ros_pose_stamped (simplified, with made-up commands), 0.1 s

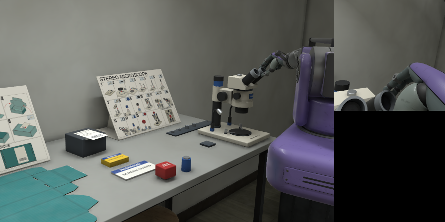R 440 -686 317, 69 -13 -71, 37 -78 51, 32, tips 15 21 122, 24 68 123, 6 68 122, -8 29 64, -17 31 56. Base. Camera -58 901 530, 51 -82 -24, -85 -53 3
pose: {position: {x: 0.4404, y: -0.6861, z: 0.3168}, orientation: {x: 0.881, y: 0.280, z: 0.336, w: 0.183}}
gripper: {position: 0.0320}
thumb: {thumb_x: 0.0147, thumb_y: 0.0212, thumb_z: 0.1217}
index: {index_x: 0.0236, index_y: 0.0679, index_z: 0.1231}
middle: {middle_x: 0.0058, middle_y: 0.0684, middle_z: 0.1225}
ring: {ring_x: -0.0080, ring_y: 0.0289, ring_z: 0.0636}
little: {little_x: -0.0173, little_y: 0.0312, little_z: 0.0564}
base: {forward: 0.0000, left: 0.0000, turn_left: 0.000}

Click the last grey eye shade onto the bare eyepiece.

pose: {position: {x: 0.4450, y: -0.6862, z: 0.3111}, orientation: {x: 0.881, y: 0.281, z: 0.335, w: 0.182}}
gripper: {position: 0.0171}
thumb: {thumb_x: 0.0176, thumb_y: 0.0490, thumb_z: 0.1128}
index: {index_x: 0.0218, index_y: 0.0538, index_z: 0.1200}
middle: {middle_x: 0.0057, middle_y: 0.0554, middle_z: 0.1175}
ring: {ring_x: -0.0077, ring_y: 0.0293, ring_z: 0.0624}
little: {little_x: -0.0166, little_y: 0.0313, little_z: 0.0571}
base: {forward: 0.0001, left: -0.0001, turn_left: 0.000}
